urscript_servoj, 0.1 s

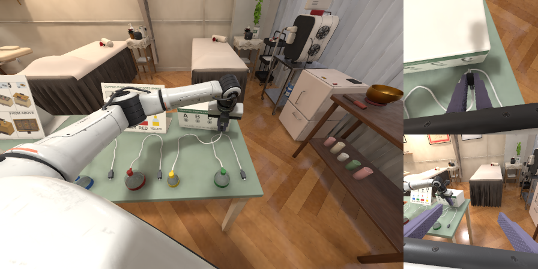R joints -12 53 71 121 -59 89 -9, 343 -374 1155, 70 66 -28, 62 -75 -23, 128. L joints 77 25 -77 78 -122 87 68, 621 160 850, 33 10 -94, 30 -95 0, 15. Torso joints 312. Base. Head 26 45. Camera 143 36 1284, 64 31 -70, 44 -90 0
servoj([-0.2053, 0.9199, 1.2428, 2.1071, -1.0383, 1.5460, -0.1535]) # right
rq_move(0) # right
servoj([1.3369, 0.4325, -1.3387, 1.3560, -2.1314, 1.5234, 1.1917]) # left
rq_move(225) # left
set_torso([0.312])
set_base([0.000, 0.000, 0.0000])
set_head([0.4510, 0.7801])

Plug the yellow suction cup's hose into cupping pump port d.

servoj([1.3404, 0.4267, -1.3375, 1.3391, -2.1293, 1.5202, 1.1815]) # left
rq_move(244) # left
set_head([0.4490, 0.7796])
